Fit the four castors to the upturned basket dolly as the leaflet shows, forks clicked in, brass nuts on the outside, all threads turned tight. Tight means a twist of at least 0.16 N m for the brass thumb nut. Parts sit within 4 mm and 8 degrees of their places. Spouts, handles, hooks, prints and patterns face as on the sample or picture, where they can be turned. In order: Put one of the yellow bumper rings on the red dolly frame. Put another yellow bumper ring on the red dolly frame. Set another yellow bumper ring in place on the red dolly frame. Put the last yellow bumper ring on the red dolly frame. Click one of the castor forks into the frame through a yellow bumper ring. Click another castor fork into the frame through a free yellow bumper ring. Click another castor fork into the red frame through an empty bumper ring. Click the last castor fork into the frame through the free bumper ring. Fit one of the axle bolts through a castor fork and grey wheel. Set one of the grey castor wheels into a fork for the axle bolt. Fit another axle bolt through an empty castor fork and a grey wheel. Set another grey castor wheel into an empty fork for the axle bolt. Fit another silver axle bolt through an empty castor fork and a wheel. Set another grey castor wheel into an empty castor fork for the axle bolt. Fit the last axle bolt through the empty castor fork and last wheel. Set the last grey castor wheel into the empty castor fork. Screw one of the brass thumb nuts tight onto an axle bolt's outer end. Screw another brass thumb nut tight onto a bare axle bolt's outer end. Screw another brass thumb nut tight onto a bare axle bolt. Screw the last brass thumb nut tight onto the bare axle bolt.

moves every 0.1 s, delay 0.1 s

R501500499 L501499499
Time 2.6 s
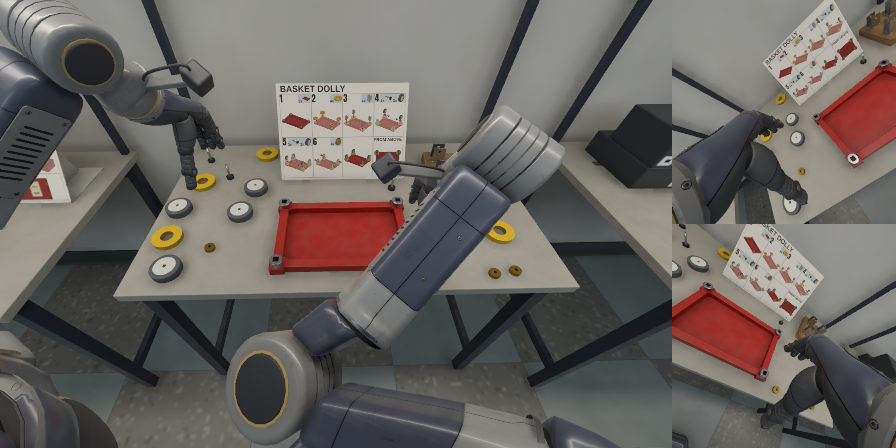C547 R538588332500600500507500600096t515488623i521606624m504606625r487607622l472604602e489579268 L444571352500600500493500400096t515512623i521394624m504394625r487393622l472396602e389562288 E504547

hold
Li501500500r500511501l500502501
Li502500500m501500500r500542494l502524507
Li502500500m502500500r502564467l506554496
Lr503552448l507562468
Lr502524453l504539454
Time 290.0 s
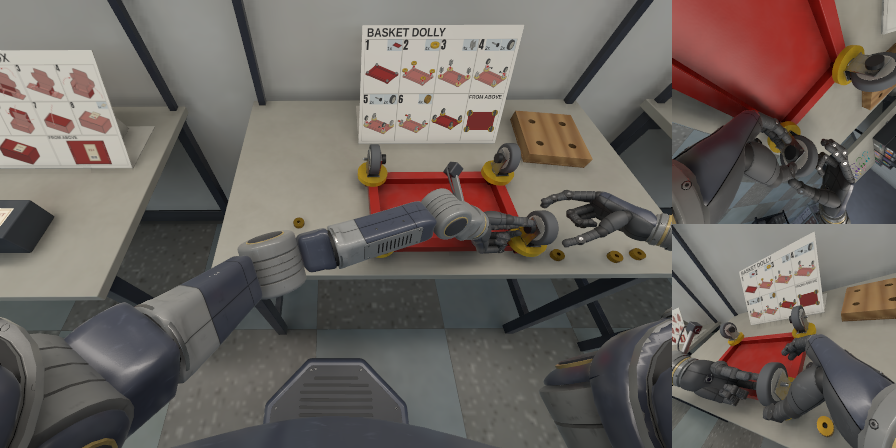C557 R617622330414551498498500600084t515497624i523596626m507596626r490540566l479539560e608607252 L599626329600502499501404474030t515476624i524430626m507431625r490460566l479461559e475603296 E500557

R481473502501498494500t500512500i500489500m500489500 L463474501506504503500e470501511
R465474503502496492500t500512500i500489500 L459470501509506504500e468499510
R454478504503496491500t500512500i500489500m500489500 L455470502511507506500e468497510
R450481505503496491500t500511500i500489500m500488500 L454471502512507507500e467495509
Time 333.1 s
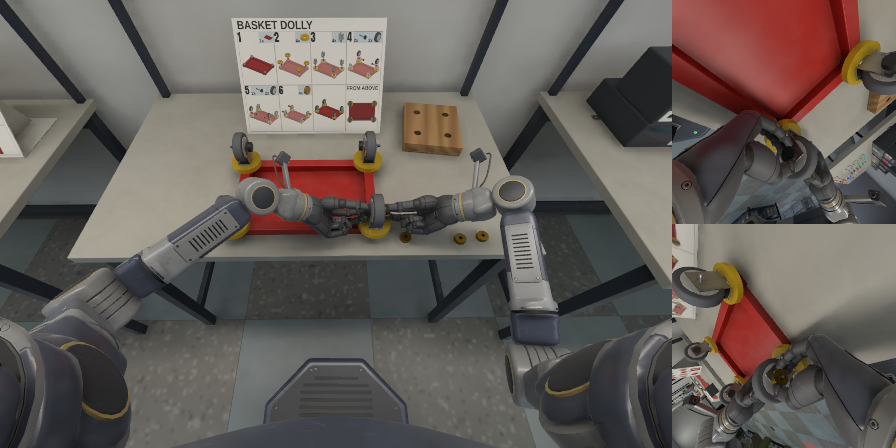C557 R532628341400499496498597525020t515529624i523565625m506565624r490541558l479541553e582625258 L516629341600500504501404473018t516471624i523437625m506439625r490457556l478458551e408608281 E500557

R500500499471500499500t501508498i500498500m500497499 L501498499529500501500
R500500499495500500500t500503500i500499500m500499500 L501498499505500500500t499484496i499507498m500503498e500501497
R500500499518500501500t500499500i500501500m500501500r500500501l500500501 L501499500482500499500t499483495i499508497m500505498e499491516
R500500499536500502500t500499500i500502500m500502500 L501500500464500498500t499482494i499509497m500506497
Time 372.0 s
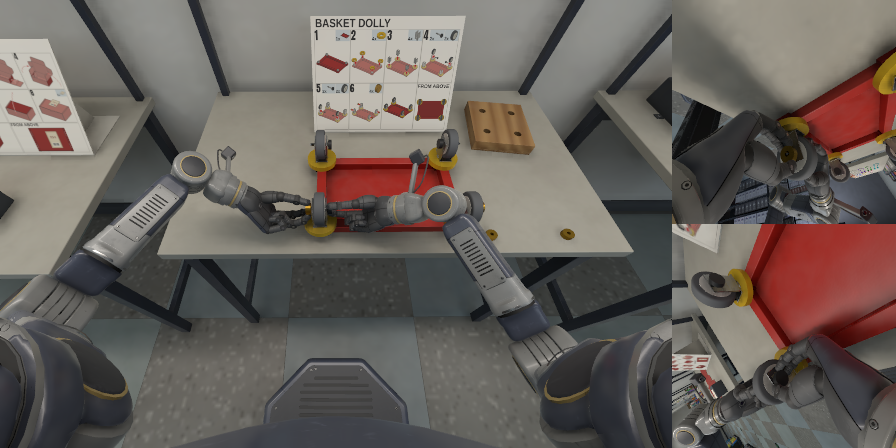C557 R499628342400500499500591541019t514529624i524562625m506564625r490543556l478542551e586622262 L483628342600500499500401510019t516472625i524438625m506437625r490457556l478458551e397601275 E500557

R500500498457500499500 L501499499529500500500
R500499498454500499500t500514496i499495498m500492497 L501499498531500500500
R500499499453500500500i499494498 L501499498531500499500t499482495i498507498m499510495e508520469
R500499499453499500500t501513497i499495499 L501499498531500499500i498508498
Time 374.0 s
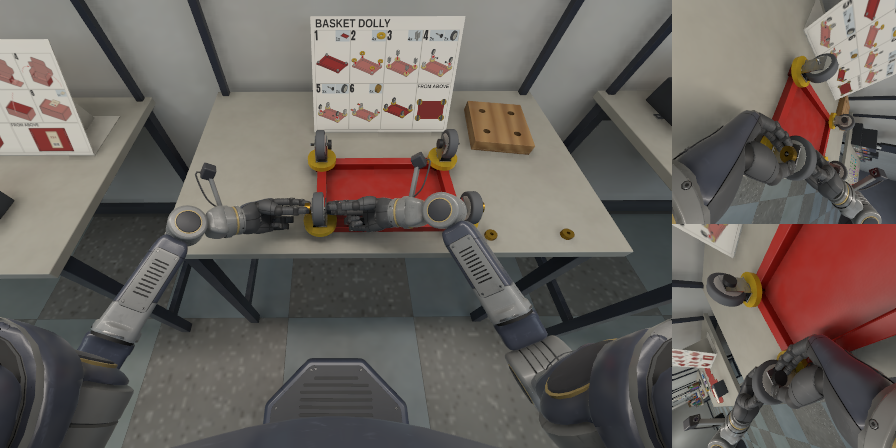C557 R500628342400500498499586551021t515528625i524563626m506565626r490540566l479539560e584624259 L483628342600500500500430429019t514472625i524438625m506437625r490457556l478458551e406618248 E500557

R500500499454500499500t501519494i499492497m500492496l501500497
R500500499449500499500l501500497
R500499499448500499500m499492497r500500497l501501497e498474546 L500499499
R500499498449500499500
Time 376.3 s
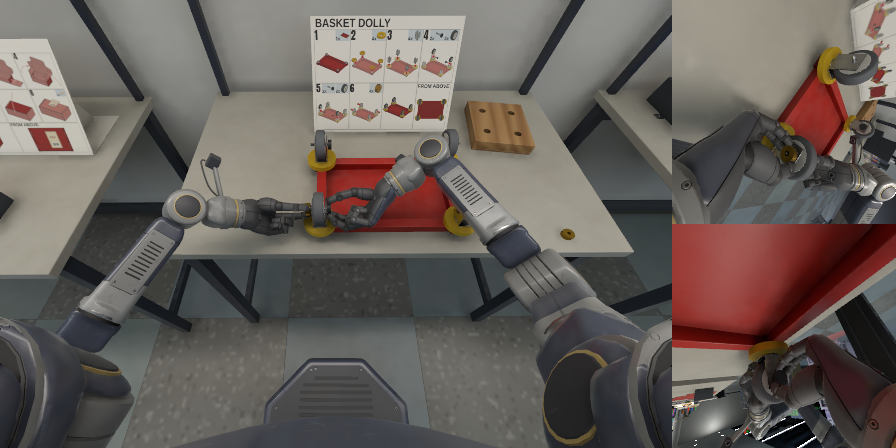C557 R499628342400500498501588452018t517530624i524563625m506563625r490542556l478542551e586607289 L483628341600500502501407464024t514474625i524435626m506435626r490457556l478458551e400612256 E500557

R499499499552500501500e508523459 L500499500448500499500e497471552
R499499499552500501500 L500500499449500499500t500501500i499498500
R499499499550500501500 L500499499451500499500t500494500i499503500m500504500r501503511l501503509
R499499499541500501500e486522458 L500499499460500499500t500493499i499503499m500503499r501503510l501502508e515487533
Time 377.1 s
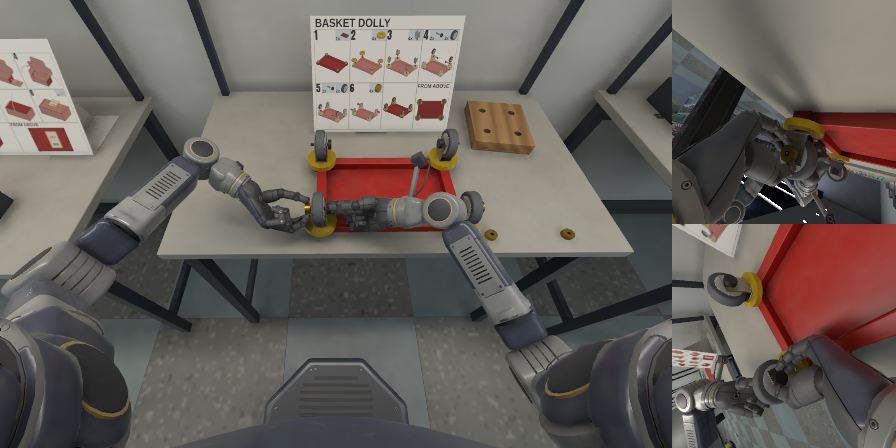C557 R499627342400500498499586551018t514530624i524562625m506564625r490543556l478542551e584624258 L483628341600500502499422562022t515472624i524435625m506436625r490460566l479461559e402597286 E500557

R499500498453500499500 L500500499547500501500r500500497
R499500498449500499500 L499500499551500501500t500487497i499506499r500500497l501499497e490520456
R499500498448500499500 L499499498552500501500t500485496i499507498r500500497
R499499498449500499500e491476542 L500499498551499501500t500484495i499508498m500505498r500500497l500500498e507529450
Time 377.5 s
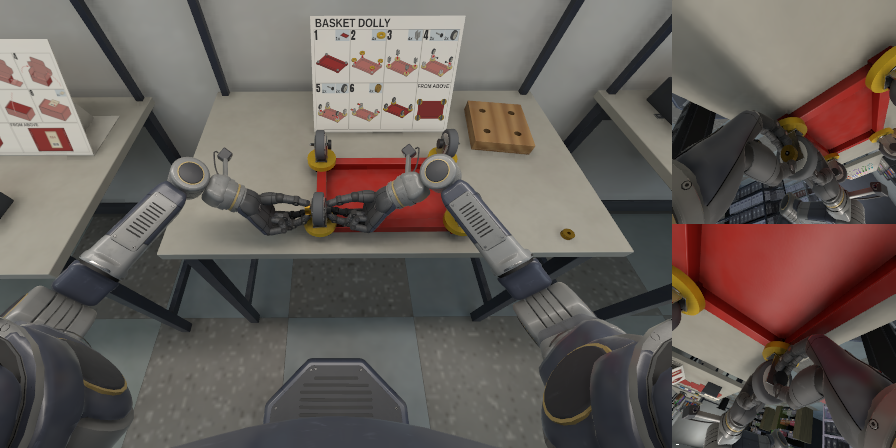C557 R499628342400500499501599484018t513530624i524561625m506564625r490543556l478542551e589614277 L483628341600500502500400497020t516471624i523435625m506437625r490460562l479461556e397603271 E500557

R499498498451500500500 L500498499549499501500t500484495i499509497r500500497l500500498
R499498498459500500500 L500498499541500501500l500500498
R499498498472500500500 L499498499529500501500t500489497i499508498m500505498
R499499498496500501500t503517495i499493498 L499499499506500501500t501496499i500503499m500502499r500500501l500500501e502501496
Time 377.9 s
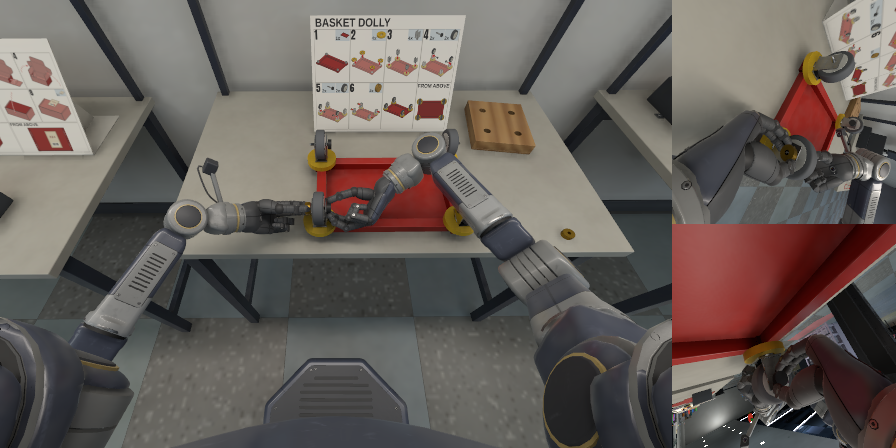C557 R499628342400501498502568427018t512530624i524562625m507565625r490543556l478542551e583606292 L483628341600500502501423437019t515470624i524435625m506436625r491460559l479460553e403616250 E500557

R499499498518500501500 L499499498482500500500t501501500i500499500m500499500
R499499498536500501500e516509481 L499500498464500499500t501502500i500498500m500498500
R499500499547500501500 L500500499454500499500t501503500i499498500m500498500e480470549
R499500499552500501500 L500500499449500499500t501502500
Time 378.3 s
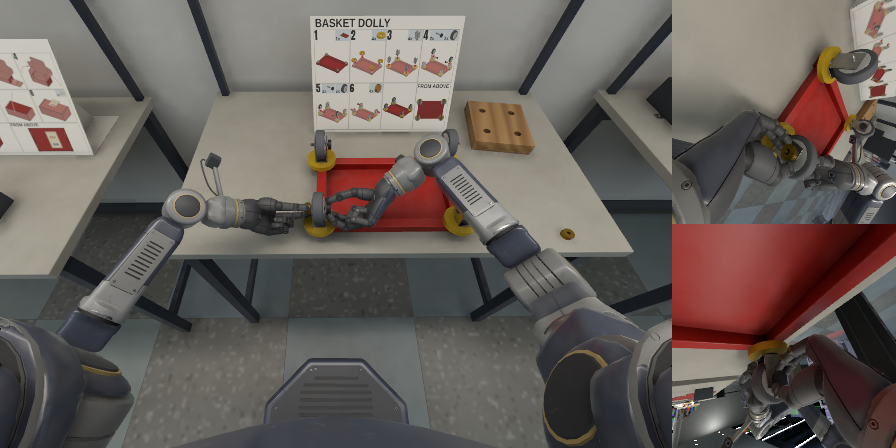C557 R499627342400500498501587451018t516530625i524562625m506564625r490543556l478542551e586607289 L483628341600500502501407464024t515472624i524433625m507434625r491460560l479460554e400612256 E500557

R499500499554500501500 L500500499448500499500i500499500e497471551
R499499499554500501500 L500500499448500499500m500499500r500500501l500500501
R499499499551500501500e490527450 L500499499451500499500t500501500i501504500m500503500r499500506l500501505
R499499499543500501500 L500500499460500499500t500497500i500502500m500502500
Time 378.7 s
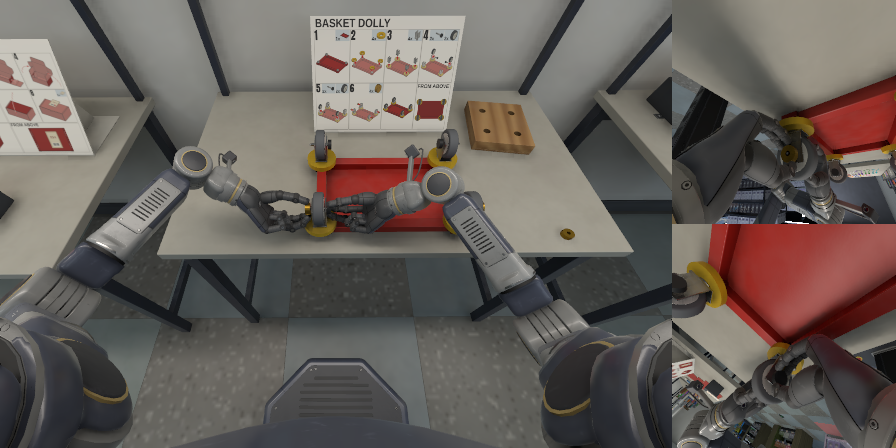C557 R499628342400500498500597526018t516530625i524562625m506563625r490543556l478542551e588617271 L483628341600501502500409540027t515474624i524432625m507433625r491460560l478460555e398600277 E500557

R499499499531500500500 L500500500472500499500t501491499i499504499m500504499r500500502l501500502
R499499499507500500500 L500500499495500499500t501485496i499506498m499506497r500500497l501499498
R499499499484500500500e511491520 L500500499518500500500t502483495i499507498m499507497r500500497e491502489
R499499499466500499500 L499501499536500501500t502484495m499507497r500500497l501500497
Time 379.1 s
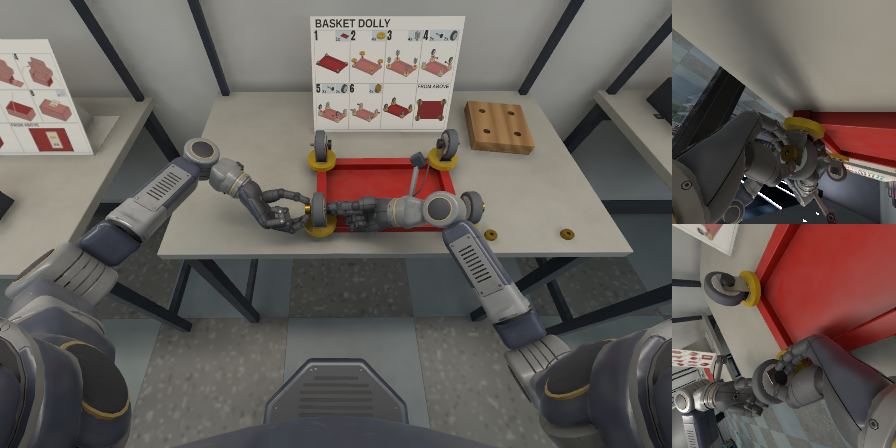C557 R499628342400500498499587550018t515530625i524562625m506563625r490543556l478542551e584624259 L483628341600500502498422562020t515471624i523435625m506437624r490460563l479461557e402598286 E500557

R499500499455500499500 L499501499547500502500i499507498m500506498r500500497l500500498
R499500499450500499500e505472549 L499500499552500501500l500500498e491520456
R499499499449500499500 L499500498553500501500m500504499r500499497l500500498
R499499498449500499500 L499499498552500502500t500484496r500499497l500499498
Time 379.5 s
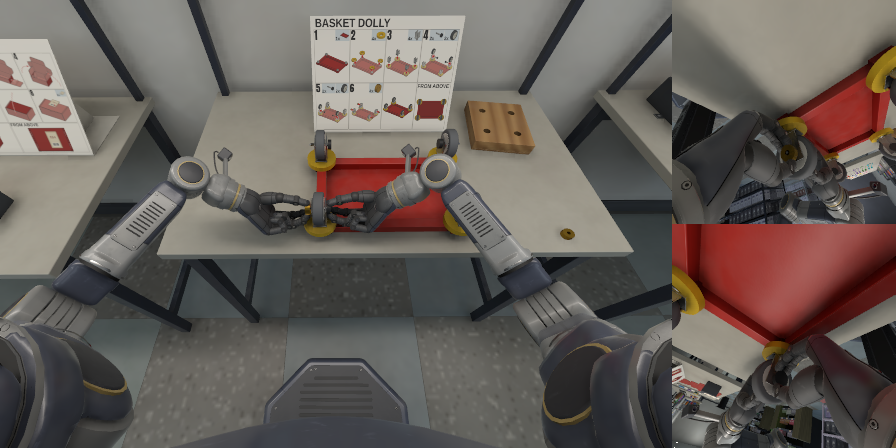C557 R499628342400500498500599484018t514530624i524562625m506564625r490543556l478542551e589614277 L483628341600500502500400498019t516471624i523436625m506438624r490460560l479460554e397603271 E500557

R499499498451500499500 L499499499550499502500e517531450
R499498498459500500500 L500498499542499501500
R499498498472500500500 L499498499529499501500t499489497i500506499r500499499l500500499
R499499499495500500500e499496505 L499499499506500500500t500497499i500502499m500502499r500499500l501500500
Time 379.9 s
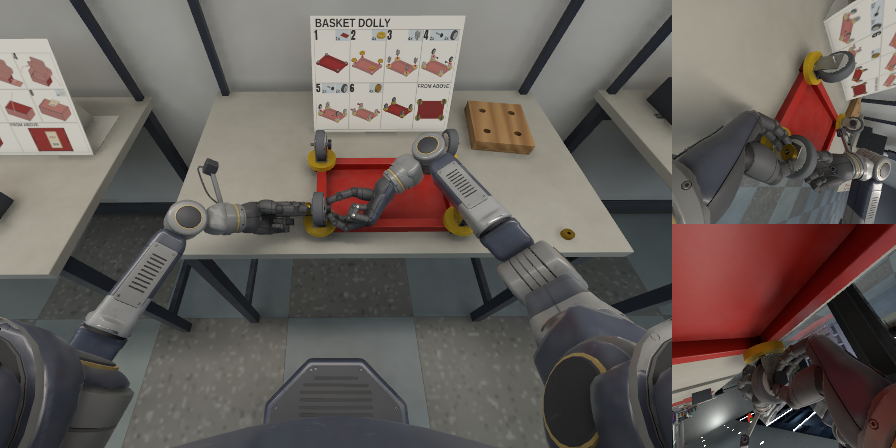C557 R499628342400500498502568427018t513530624i524562625m507564625r490543556l478542551e583606292 L483628341600500502501423437019t516470624i523434625m506437625r490459557l478460553e403616250 E500557

R499499498518500501500e510502492 L500499499483500499500t501501500i500500499m500500499r500500501l500500501
R499499498536500501500 L500499499464500499500t501503500i500498500m500499500r500501501l500500501e477474539
R499500499547500501500 L499500499453500499500m500499500
R499500499552500501500 L500500499449500499500e487469553
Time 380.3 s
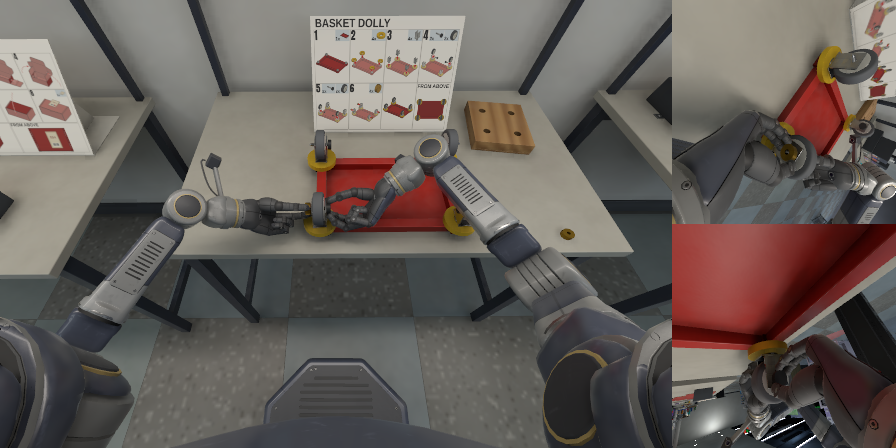C557 R499628342400501498502587451018t516530625i524562625m506563625r490543556l478542551e586607289 L483628341600500502501406465024t516472624i524433625m506434625r490459558l478460553e400613256 E500557

R499500499553500502500 L500500499449500499500
R499499499553500502500e498527452 L500500500449500499500i499502500
R499499499551500501500 L500499499451501499500t499500500i500504500m501502500r500500508l501501507
R499499499543501501500 L500499499459501499500t500497500i500501500m501501500l501501506
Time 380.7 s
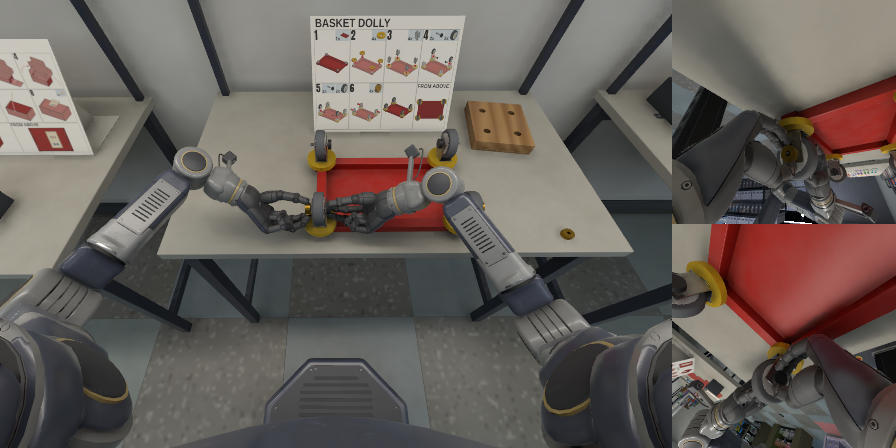C557 R499628342400500497499597526018t516530625i524562625m506563625r490543556l478542551e588617271 L483628341600500503499408540025t516474624i523433625m506435625r490459558l478460553e398601277 E500557

R499499499530501500500e486516468 L500500499472500499500t500491498i500502499m500503499r500500504l501501503e512492522
R499499499507500500500t499518494 L499500499496500500500t501485496i499505498m500506497r500499498l500500498
R499499499484500500500 L499501499518500500500t502483495i499507498m499507497r500500497
R499499499466500499500 L499501499536500501500r500500497l501500497
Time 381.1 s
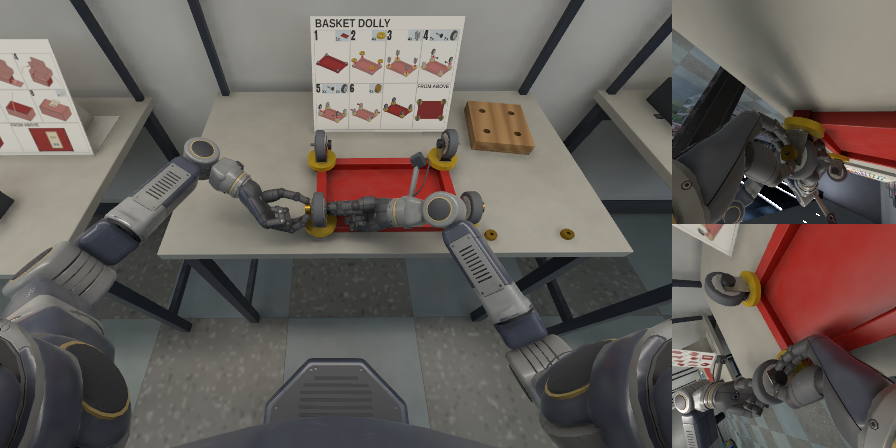C557 R499628342400500498499587550018t515530624i524562625m506564625r490543556l478542551e584623259 L483628341600500502499421562020t515471624i523435625m506437624r491459563l479461557e402597286 E500557

R499500499455500499500e514474549 L499501499547500501500t502485496r499500497l501499498e485515463
R499500499450500499500 L499501499552500501500l501499498
R499499498448500499500 L499500499553499501500t501484496m500504499r500500497l500500498e498526451
R499499498448500499500t504518495i499494498 L499499499553499502500t500484496r500499497l500500498
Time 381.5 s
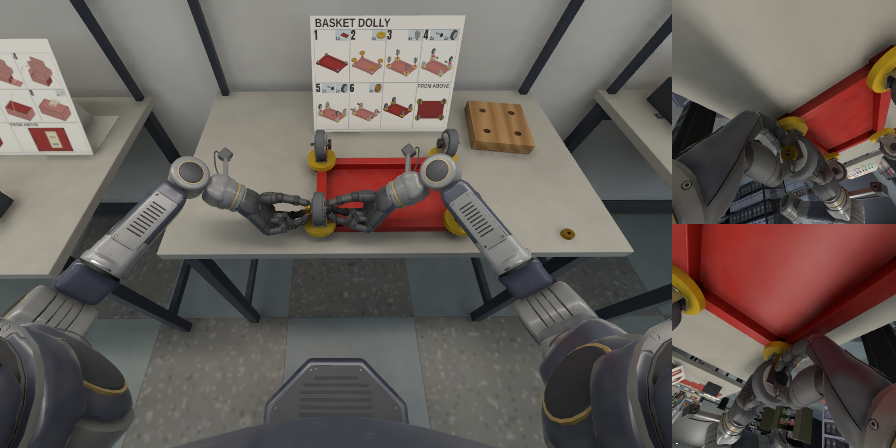C557 R499628342400500498501599485018t512530624i524561625m507564625r490543556l478542551e589614277 L483628341600500502500400498019t516471624i523436625m505438624r490459560l479460554e397603271 E500557

R499499498451500500500 L499498499551499502500
R499498498460500500500 L499498499542500501500e522526459
R499498498470500500500 L499498500530499501500t499486496i499507498m500505498r500499498l500499499
R499499498484500500500 L499498500517499501500t499489497
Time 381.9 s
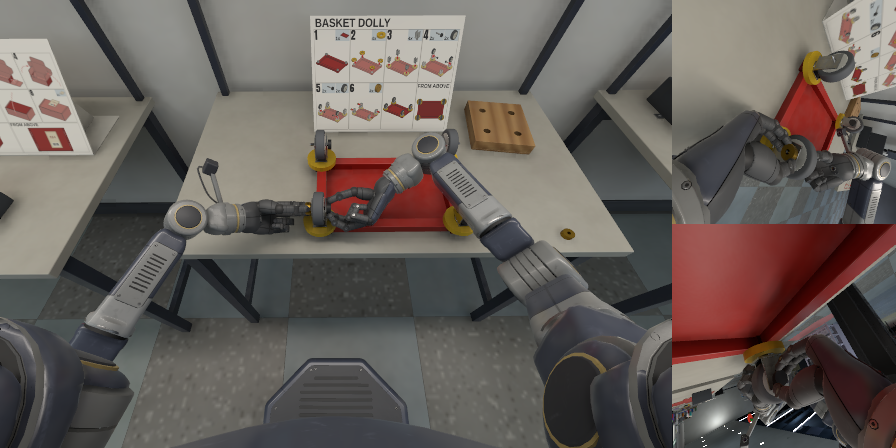C557 R499627342400501498502568427018t513530624i525562625m507565625r490543556l478542551e583606292 L483628341600500502501423436019t516470624i523434625m506437625r490459558l479460553e403616250 E500557

R499499498495500501500 Lt499487496l500499499
Rt505516495i498492497m499490496 Lr499499499l500499499
Lt500486496m501506497
hold
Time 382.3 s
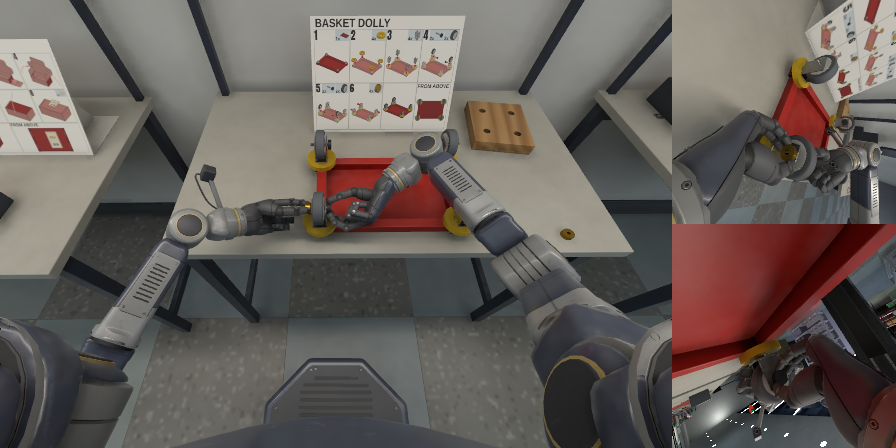C557 R499627342400500498502560420018t514531624i525563625m506565625r490543556l478542551e581605294 L483628341600500502502430429019t514470624i523435625m505437625r490458556l478458551e407619246 E500557

hold
hold
hold
hold
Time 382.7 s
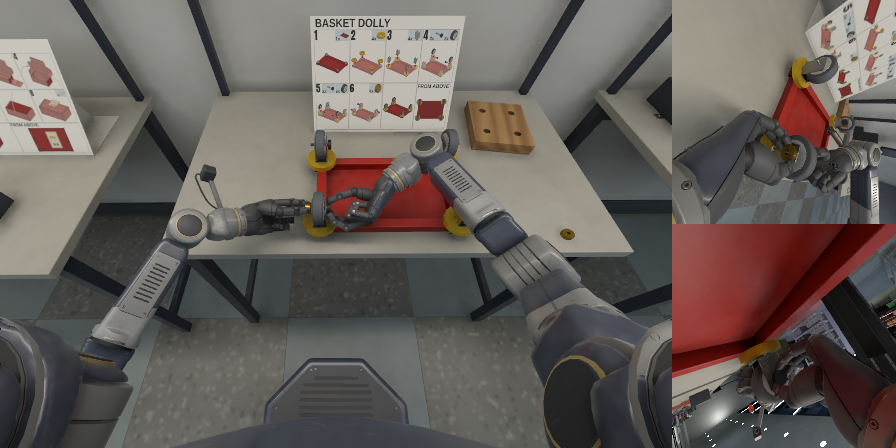C557 R499627342400500498502561420018t514531624i525563625m506565625r490543556l478542551e581605294 L483628341600500502502430429019t514470624i523435625m507436625r489457556l478458551e407619246 E500557

R499500499 L500500499
R499500499502500500500 L501500499498500499500t501490497i500506498m500505498
R499500499512500500500e507500496 L501500499488500499500t500497499i500502499m500502499
R499500499524500500500 L500500499476500499500t500501500i500499500m500499500
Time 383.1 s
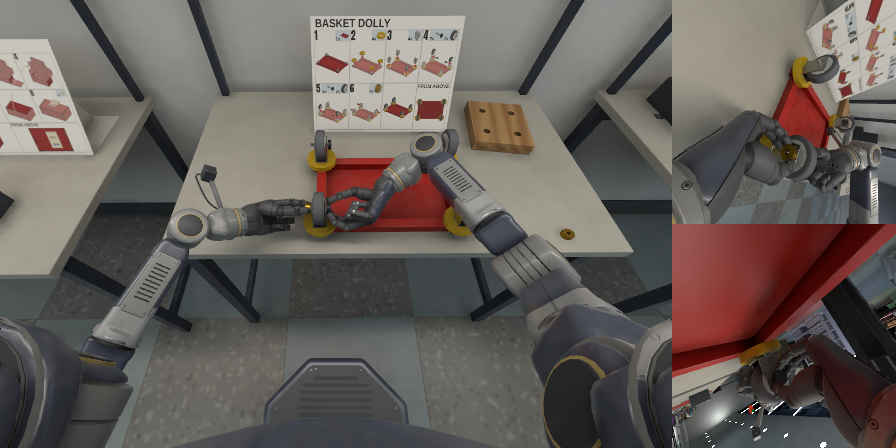C557 R499627342400500498502563422018t515531624i525563625m506565625r490543556l478542551e581605294 L483628341600500503501427431020t514470624i523435625m507436625r489457556l478458551e407619246 E500557

R499501499537500501500 L500500499464501499500t500502500i499497500m500498500e477476539
R499501499547500501500 L501500499454501499500m500498500
R499500499552500501500t498515495i498490497m500492497e514521462 L500500499449500499500e487468553
R500500500554500501500 L500500499448500499500i500501500
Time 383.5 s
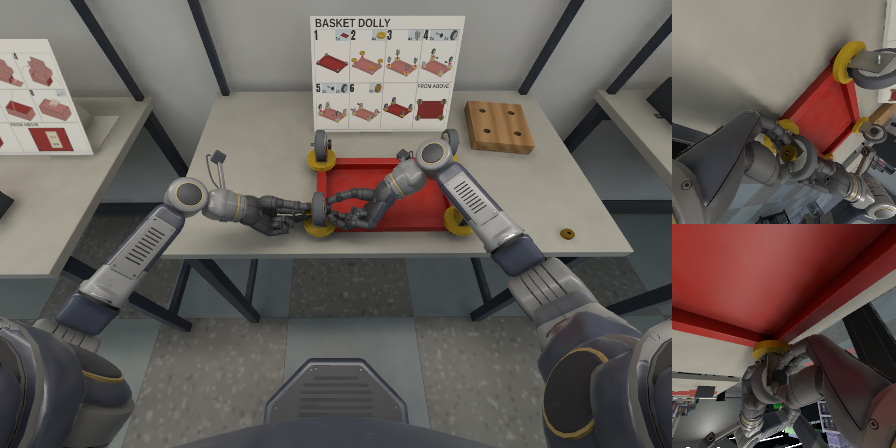C557 R499627342400500497501595468018t517530624i524563625m506563625r490543556l478542551e587609286 L484628341600500502500401483025t513473624i523432625m507434625r489457556l478458551e399610262 E500557

R500500500554500501500e499527452 L500500500449500499500
R500499500551500501500 L500500500451500499500t502500501i501502501m500503501r501503510l501503509
R500499500542501501500e486523457 L499499500459500499500i501503501
R500499499529501501500t499517495i498492498m500494498 L500500499472500499500t502500500i501503500
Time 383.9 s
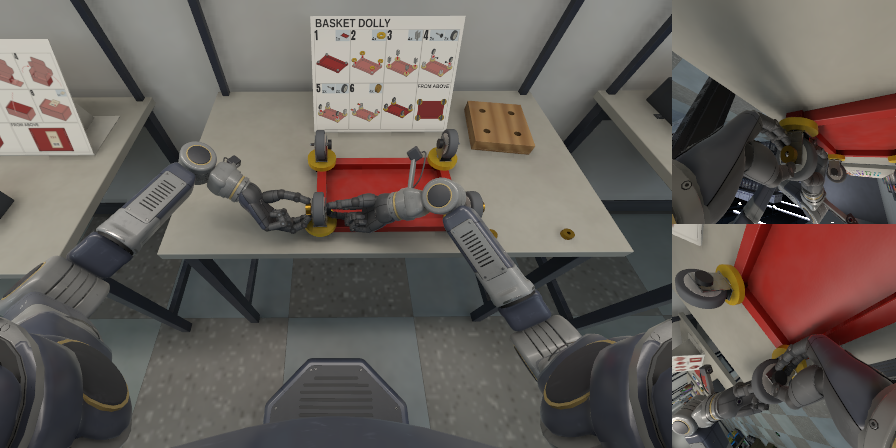C557 R499628342400501497499590543018t516530624i524562625m506563625r490543556l478542551e587620266 L484628342600500503499416555025t513474625i523433625m507435625r490460561l478460555e400599281 E500557

R500499499505500500500 L500500499496500500500t502494499i500500499m500500499l500500502
R500499499482500500500 L500499499518500500500t501488497i499502499m499503498r500499498l500499498e492501489
R499500499464500500500 L500500499536500500500t502482495i499505498m499506496r500500497l501500497
R499500499454500499500e513474549 L500500498546500501500t500484496m499507497l501499497
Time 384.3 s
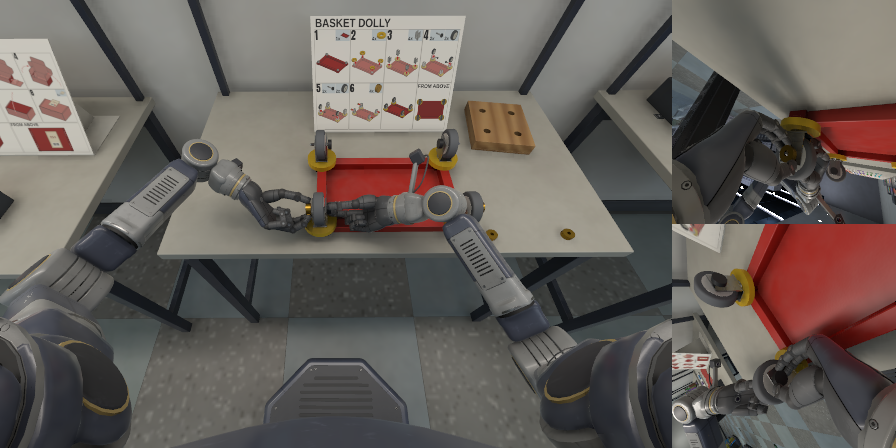C557 R499628342400500498499592540018t513530624i524562625m506564625r490543556l478542551e586622262 L484628342600500503498414552021t516471624i523435625m506435625r490460564l478461558e401598284 E500557

R500500498449500499500 L500500498551500502500t500484495i499506498m500508497r500500497l501499497e490520457
R500500498448500499500 L499500498553500502500t499484495r500500497
R500499498448500499500t504518495i499493498m500492497 L499500498553500502500l500500498e508530449
R500499498451499499500 L500500498550500502500t498484495r500500497l500500498
